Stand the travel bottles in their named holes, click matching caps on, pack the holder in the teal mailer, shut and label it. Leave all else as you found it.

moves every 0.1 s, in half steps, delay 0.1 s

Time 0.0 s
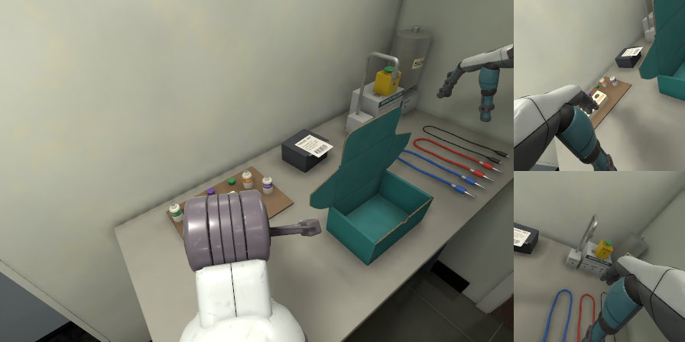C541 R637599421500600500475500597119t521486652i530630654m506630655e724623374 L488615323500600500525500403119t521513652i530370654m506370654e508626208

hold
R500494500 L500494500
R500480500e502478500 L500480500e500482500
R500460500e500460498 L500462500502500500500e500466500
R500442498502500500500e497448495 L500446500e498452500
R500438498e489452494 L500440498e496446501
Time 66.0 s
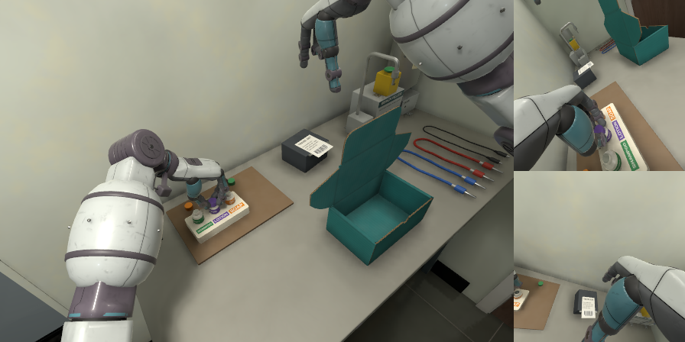C541 R531559397500600500469500595085t521486652i522630652m509554593e626577353 L461634374500600502422501438011t521458652i533426654m507426653e441611254

L500496502t503476492i498511497m500511496
L500494502t501492498i499504499m500504499
Lt500501500i500500499m500500499
Li500500499m500500499
Lt499500499m500500499
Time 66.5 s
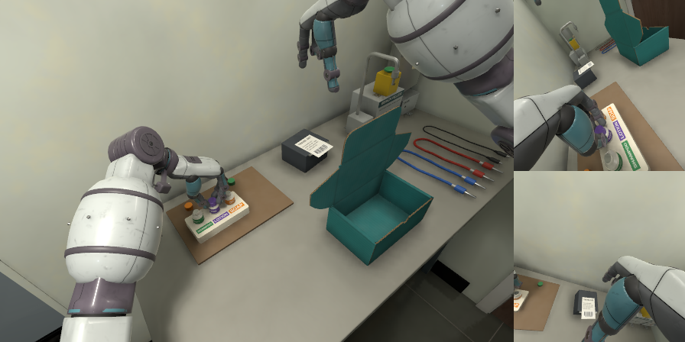C541 R531559398500600500469500595085t521486652i522630652m509554593e626577353 L461633374500600500422500438015t522460653i533424654m507425653e441610254

Li500499500m500499500
Lt500502500i500498500m500497500
Lt500506500i500494500m500493500
Lt500507501i500493501m501493501
L500500500t500504501i500496501m501496501
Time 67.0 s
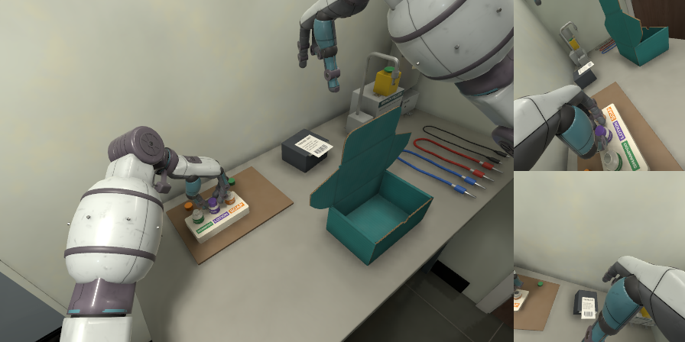C541 R531559398500600500469500595085t521486652i522630652m509554593e626576353 L461633374500600500422500438025t521465652i534420654m507419653e441610254

L500496500m501499501
L498480502
L493464503500498500500t500501500i500498500m501499500
L483464508500492500500t500504500i500496500m501496500
L470482512500486500500i500496500
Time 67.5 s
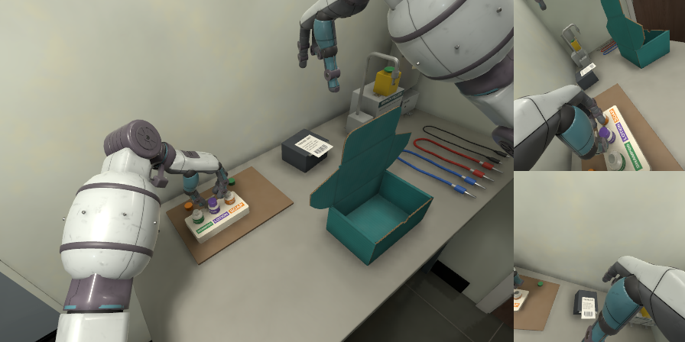C541 R531559398500600500469500595085t521486652i522630652m509554593e626576353 L460628375500600500422500437031t521468653i534416655m509416654e440609255

L449514519500478500500
L433542527500470500500
L427558530500466500500
L429558530500468502500
L442544522502474502500
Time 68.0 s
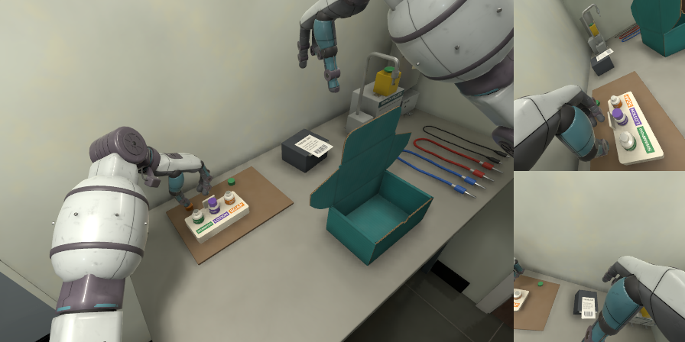C541 R531559398500600500469500595085t521486652i522630652m509554593e626577353 L446635381501600500438500421038t521471653i534413655m509413654e440608256

L461530517502482502500
L481516507502490502500
L493506503
hold
hold
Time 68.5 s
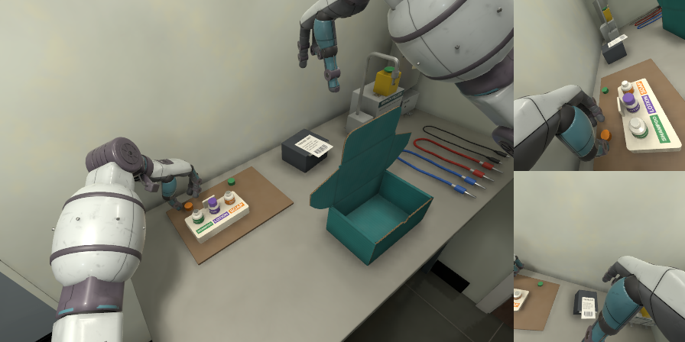C541 R531559398500600500469500595085t521486652i522630652m509554593e626576353 L439640384500600500448500415038t521471653i534413655m509413654e441609256

hold
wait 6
L498514498
L499526496
L499534496
L498528500
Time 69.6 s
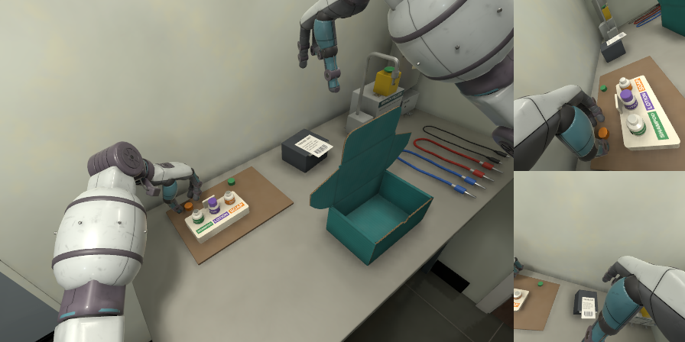C541 R531559398500600500469500595085t521486652i522630652m509554593e626577353 L439643383499600500447500415038t521471653i534413655m509413654e441610255

L500518500
hold
hold
Lt500497500i500502500m500502500
Lt500493500i500506500m500505500
Lt500490500i500509500m500508500
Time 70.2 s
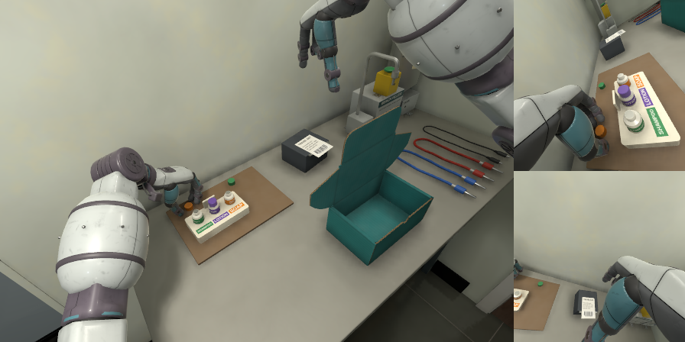C541 R531559398500600500469500595085t521486652i522630652m509554593e626577353 L439646383499600500447500415037t521470653i534413655m509413654e442611254

Lt500495500m500510500
Lt500496500i500506500m500505500
Lt500496500i500505500m500505500
Lt500497499i500502499m500502499
Lt501491497i499504498m499505498
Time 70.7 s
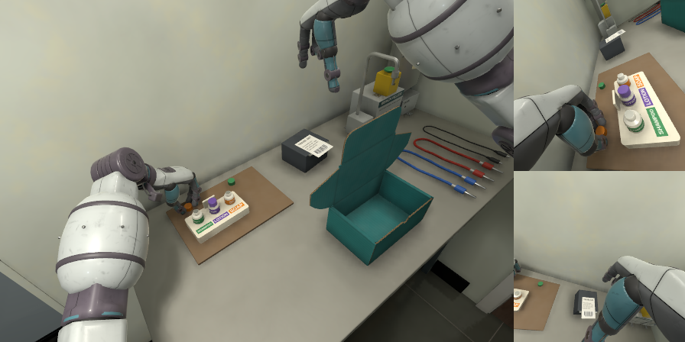C541 R531559398500600500469500595085t521486652i522630652m509554593e626577353 L439646383499600500447500415018t521462654i534424655m509423655e442611254

L500498500t502484495i499507497m499507497
L500480500t502484495i499508498m499508497
L500458500t502484495
L504432501i498509498m500508497
L514422500500498500500t501484495i498509497
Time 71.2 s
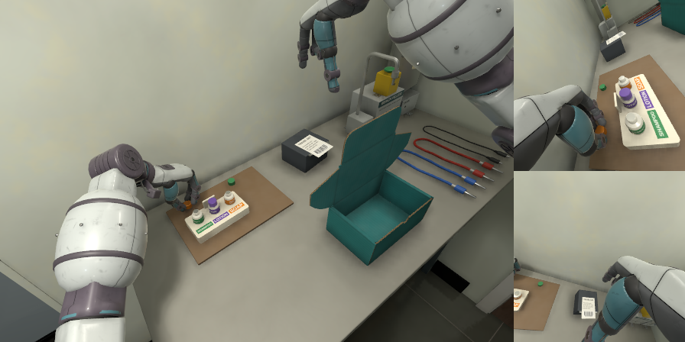C541 R531559398500600500469500595085t521486652i522630652m509554593e626577353 L439642383499600500447500415013t522459652i534425654m509425654e441610255

L538428500500494500500
L561452499498490500500
L585478496498488498500
L595492498500486498500e507520491
L597500498500484500500
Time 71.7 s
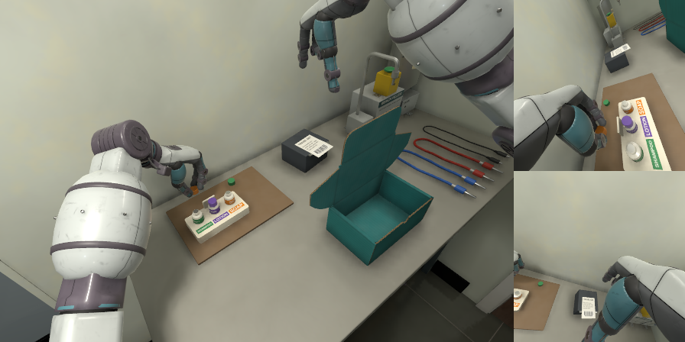C541 R531559398500600500469500595085t521486652i522630652m509554593e626577353 L450628383499600500453500412013t521459652i534425654m509425654e440608255

L589500499500486500500t501485496i499508498
L573500499500490498500
L551500499500494498500
L526500500500496500500
Lt501488496i498506497m499507497
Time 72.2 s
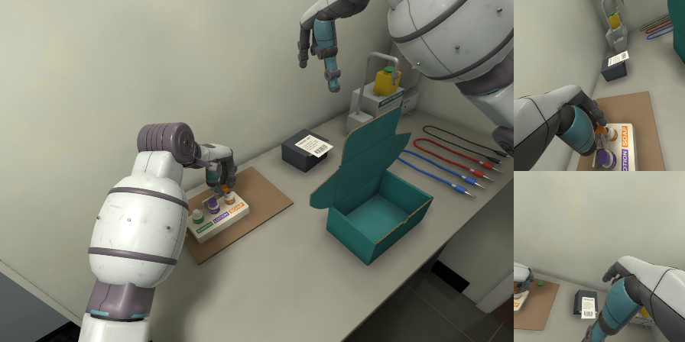C541 R531559398500600500469500595085t521486652i522630652m509554593e626577353 L470628382500600500462500407013t521459653i534425655m509425654e443613254

Lt501489497i498506498m500506498
Lt501490497i498505498
Lt501488496i499506498
hold
Lt501487496m499507497
